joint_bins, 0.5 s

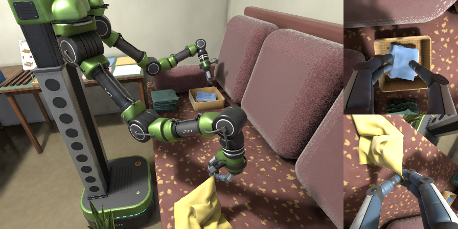R joints 41 39 79 -6 -103 -164, 510 -586 888, -22 34 -91, -46 79 41, 0, tips 0 -4 146, 12 5 148, -12 3 147. L joints 7 39 72 44 -103 81, 731 218 867, 29 -4 -96, -16 -99 -1, 34, tips 0 26 145, 12 -25 147, -12 -25 146. Torso joints 519. Base. Camera 322 -1043 1454, 9 83 -55, 99 -14 -5

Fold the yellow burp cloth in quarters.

112 117 204 138 113 162 0 128 128 128 128 128 128 128 128 128 125 95 185 150 124 103 69 128 128 128 128 128 128 128 128 128 128 128 128 128
